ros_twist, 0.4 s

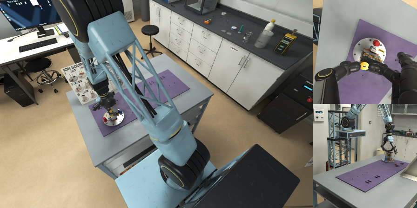R 612 89 125, 0 1 -100, 95 31 0, 19, tips 0 -23 158, 30 99 175, 0 19 160, -30 97 175. Base. Camera 1 159 913, 49 -36 -80, -59 -81 0

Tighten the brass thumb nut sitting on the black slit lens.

twist: {linear: {x: 0.000, y: 0.002, z: 0.001}, angular: {x: 0.00, y: 0.00, z: 1.15}}
gripper: {position: 0.022}
thumb: {thumb_x: 0.000, thumb_y: -0.010, thumb_z: 0.003}
index: {index_x: 0.000, index_y: 0.004, index_z: -0.003}
middle: {middle_x: 0.000, middle_y: 0.015, middle_z: 0.002}
ring: {ring_x: 0.000, ring_y: 0.006, ring_z: -0.003}
cmd_vel: {linear: {x: 0.000, y: 0.000}, angular: {z: 0.000}}
